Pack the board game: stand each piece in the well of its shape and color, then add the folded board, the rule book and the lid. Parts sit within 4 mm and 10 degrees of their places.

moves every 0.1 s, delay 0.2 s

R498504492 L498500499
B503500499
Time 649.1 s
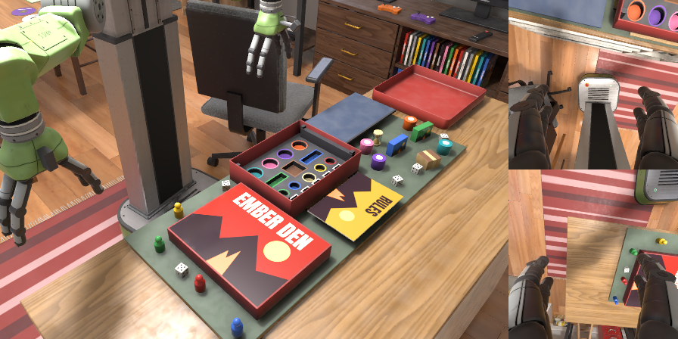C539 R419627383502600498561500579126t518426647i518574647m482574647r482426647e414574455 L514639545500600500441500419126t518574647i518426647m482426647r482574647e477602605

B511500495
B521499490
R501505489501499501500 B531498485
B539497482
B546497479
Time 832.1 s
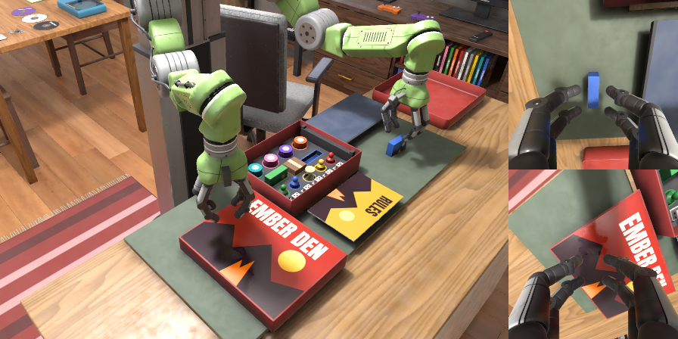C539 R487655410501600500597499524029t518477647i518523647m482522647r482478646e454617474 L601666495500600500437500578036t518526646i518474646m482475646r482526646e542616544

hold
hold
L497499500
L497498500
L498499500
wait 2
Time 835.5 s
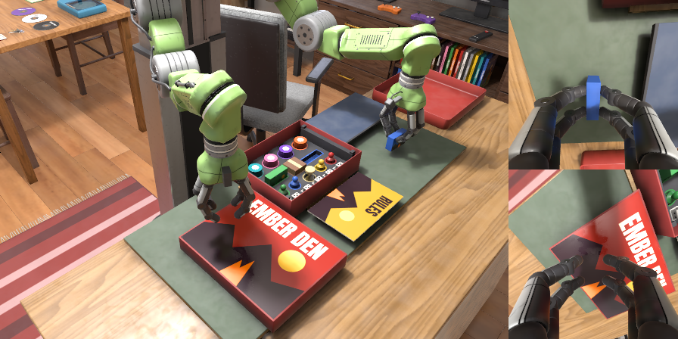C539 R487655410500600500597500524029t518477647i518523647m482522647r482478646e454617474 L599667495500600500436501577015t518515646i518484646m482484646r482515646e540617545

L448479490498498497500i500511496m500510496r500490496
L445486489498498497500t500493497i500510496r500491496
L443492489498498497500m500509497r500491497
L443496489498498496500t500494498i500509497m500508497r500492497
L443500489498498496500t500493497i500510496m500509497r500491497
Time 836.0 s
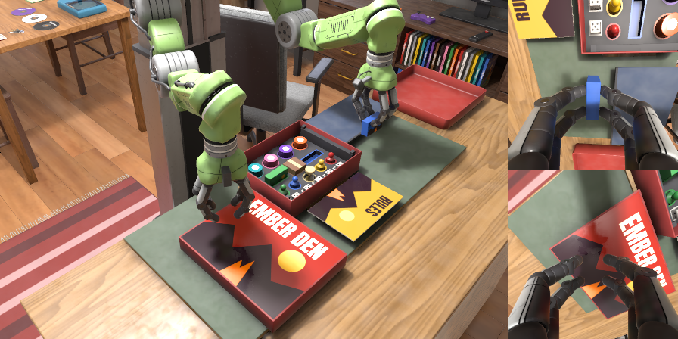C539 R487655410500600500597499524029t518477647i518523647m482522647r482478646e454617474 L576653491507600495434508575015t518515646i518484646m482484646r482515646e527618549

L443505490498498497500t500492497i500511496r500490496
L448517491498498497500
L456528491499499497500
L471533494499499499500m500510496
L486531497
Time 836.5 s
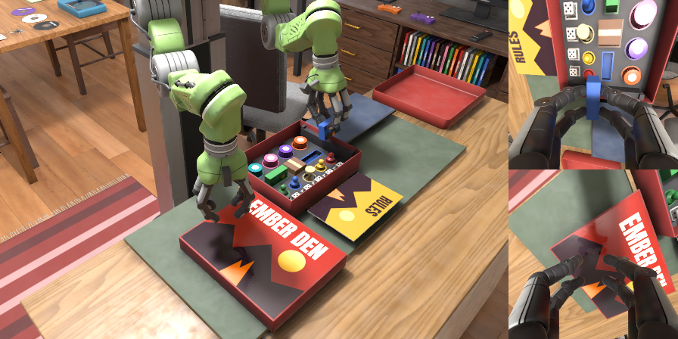C539 R487655410500600500597500524029t518477647i518523647m482522647r482478646e454617474 L548654486515598492432517572015t518515646i518484646m482484646r482515646e516623556

L495521499
L498509499
L498503499
hold
hold
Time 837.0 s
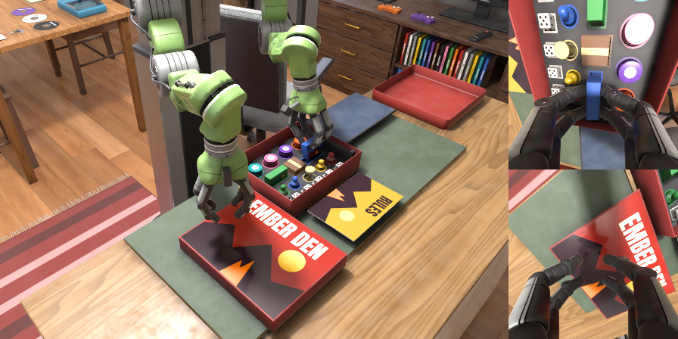C539 R487655410500600500597500524029t518477647i518523647m482522647r482478646e454617474 L540666485517598491432518571015t519515646i518484646m482484646r482515646e514628559

hold
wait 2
L500501500
hold
L499502499500500499500
hold
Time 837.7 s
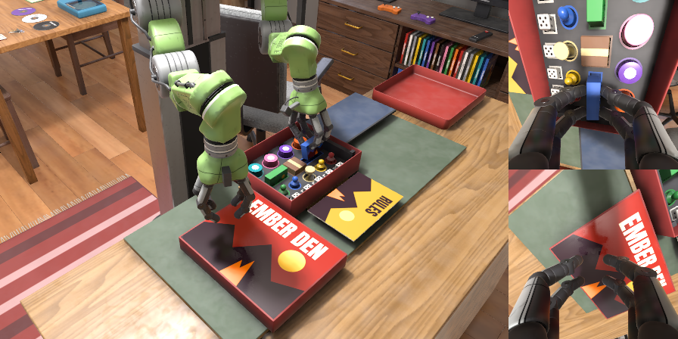C539 R487655410500600500597499524029t518477647i518523647m482522647r482478646e454617474 L540666485516598491432518571015t519515646i518484646m482484646r482515646e514628559

L499501499
hold
L499502499
L499504499500500501500
L500505499
L499506499
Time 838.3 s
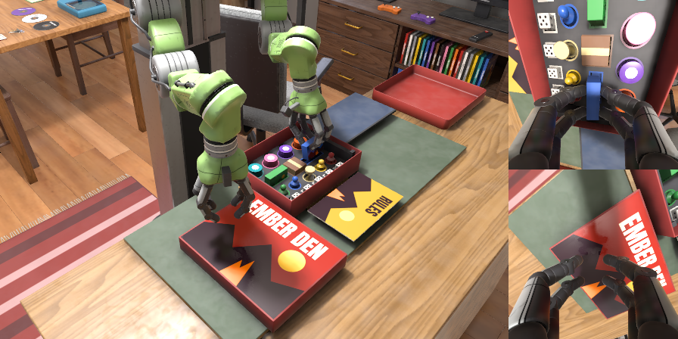C539 R487655410500600500597499524029t518477647i518523647m482522647r482478646e454617474 L540667485517598491432519571015t518515646i518484646m482484646r482515646e514628559

L497505499
L494503499
L495502499501500503500
L500503498503500507500
L503505497504500509500
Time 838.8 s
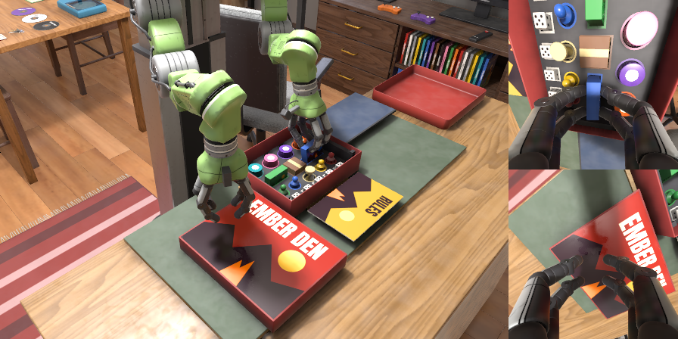C539 R487655410500600500597499524029t518477647i518523647m482522647r482478646e454617474 L539669484516598490432518571015t518515646i518484646m482484646r482515646e514629560

L503508498503500508500i500512496r500489496
L502509499502500505500
L501506499501501502500
L500503500501500501500
L499502500
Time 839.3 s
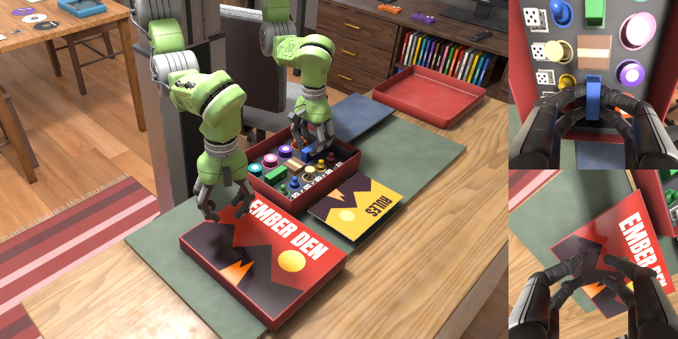C539 R487655410500600500597499524029t518477647i518523647m482522647r482478646e454617474 L540671484504600496431506572015t518515646i518484646m482484645r482515645e516628556

L499501499500500500500
hold
L499501499
Lt500496498i500506498m500505498r500495498
Lt500501500i500501500m500501500r500499500
Li500499500m500499500r500501500
Lt500501500i500498500m500498500r500502500
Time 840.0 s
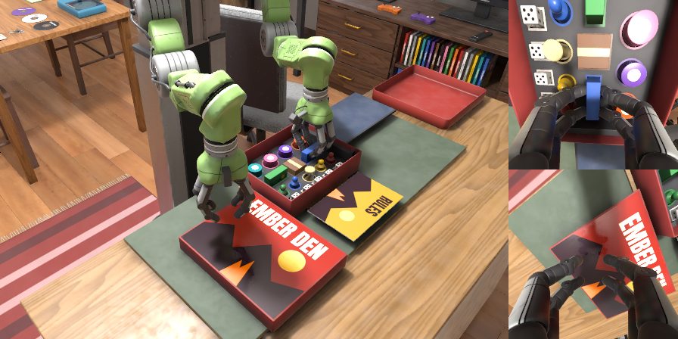C539 R487655410500600500597499524029t518477647i518523647m482522647r482478646e454617474 L541672484503600496431505572016t518516646i518484646m482484645r482516646e517628555

Lt500502500i500498500m500498500r500502500
Lt500503500i500497500m500497500r500503500
Lt500506500i500494500m500494500r500506500
Lt500506500
L499500499m500496501r500505501
L499497499i500498500
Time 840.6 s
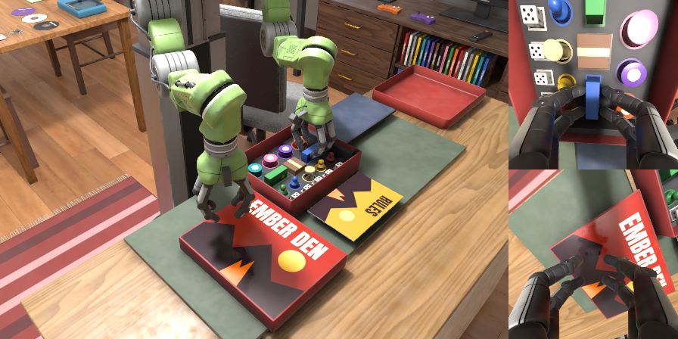C539 R487655410500600500597499524029t518477647i518523647m482522647r482478646e454617474 L541672484503600496431505572023t518519646i518481647m482481646r482519646e517628555

L499493499
L499489499i500499500
L499487499
L498485500
L498486499
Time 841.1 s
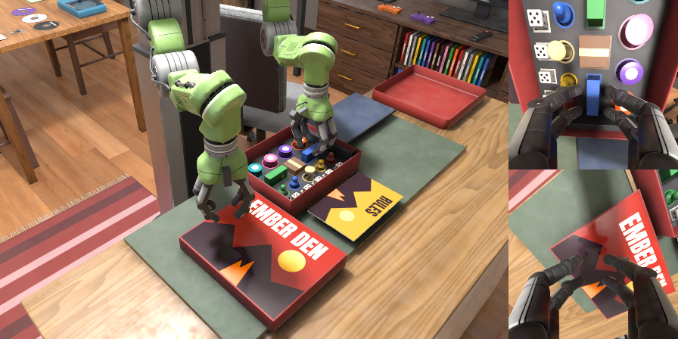C539 R487655410500600500597499524029t518477647i518523647m482522647r482478646e454617474 L541669484503600496431505572033t518525646i518476647m482476647r482524647e517627555

L499490498502500501500
L499494499
L499497499502500501500
L499499499
L499500499
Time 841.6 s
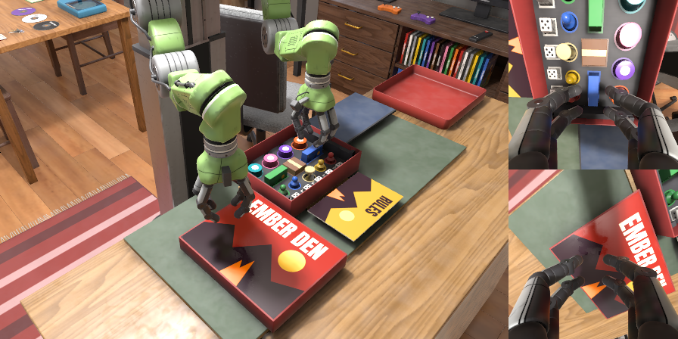C539 R487655410501600500597499524029t518477647i518523647m482522647r482478646e454617474 L541662484502600497431503572033t518525646i518475647m482476647r482524647e517625552

hold
hold
L509495507
L520490515
L530489522
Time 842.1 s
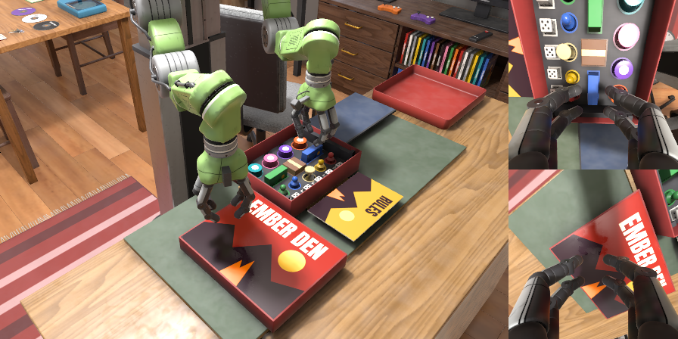C539 R487655410501600500597499524029t518477647i518523647m482522647r482478646e454617474 L541661484501600498431502572033t518525646i518475647m482476647r482524647e517624552

L536492527
L539495530501500500500
L540497530
L540498530
L540498531
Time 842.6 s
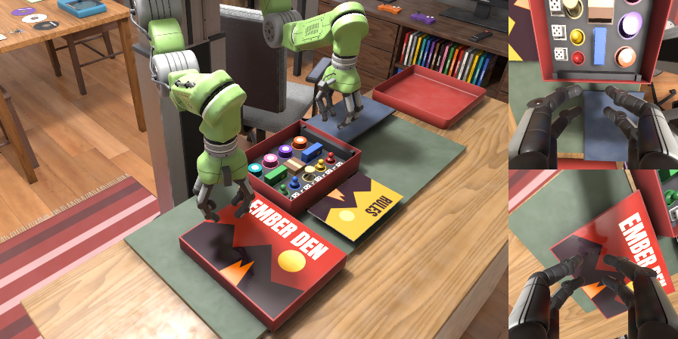C539 R487655410501600500597499524029t518477647i518523647m482522647r482478646e454617474 L559656498501600498431502572033t518525646i518475647m482476647r482524647e520621558

L541499531
L541499531
L541499531
L540500531
L541500531501500500500
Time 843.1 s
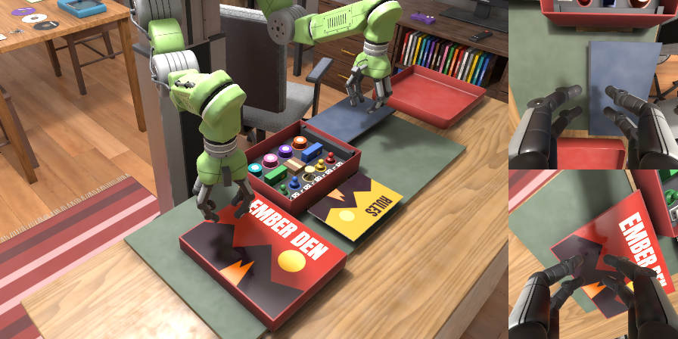C539 R487655410501600500597499524029t518477647i518523647m482522647r482478646e454617474 L582655514501600498431502572033t518525646i518475647m482476647r482524647e524619561

L541499530502500500500
L540499530
L538499529
L531500524
L521500518
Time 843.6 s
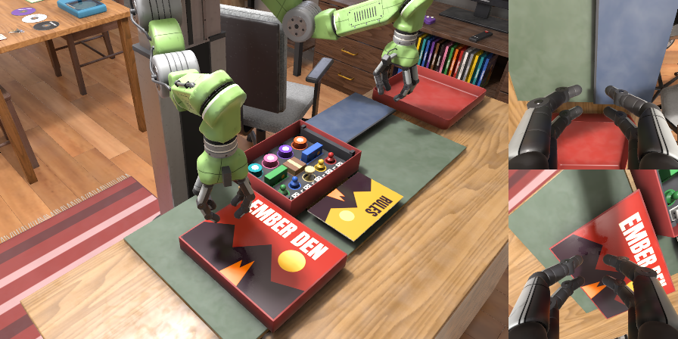C539 R487655410501600500597499524029t518477647i518523647m482522647r482478646e454617474 L604655531499600499431500572033t518525646i518475647m482476647r482524647e534617560

L511499510
L504499504
Le508481503
Le507481503
Le507481503
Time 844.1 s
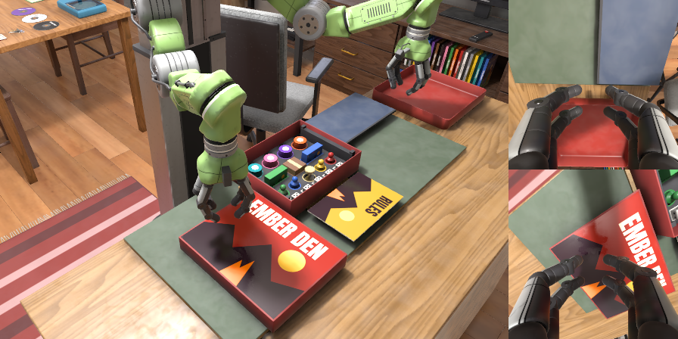C539 R487655410501600500597499524029t518477647i518523647m482522647r482478646e454617474 L613655538500600500431500572033t518525646i518475647m482476647r482524647e541615561

Le507481503
Le507480503
Le507480503
L497499499
L496498500
Le506480504
Le507480504
Le507480503
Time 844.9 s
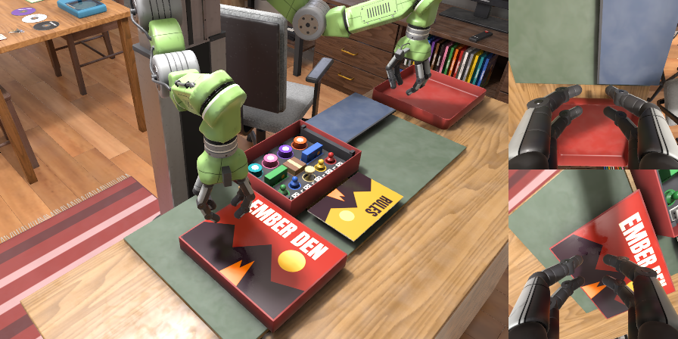C539 R487655410500600500597499524029t518477647i518523647m482522647r482478646e454617474 L613655537500600500431500572033t518525646i518475647m482476647r482524647e540615561

L498500499
B500496500
B499485500
B497470500
B495456499
B494448499
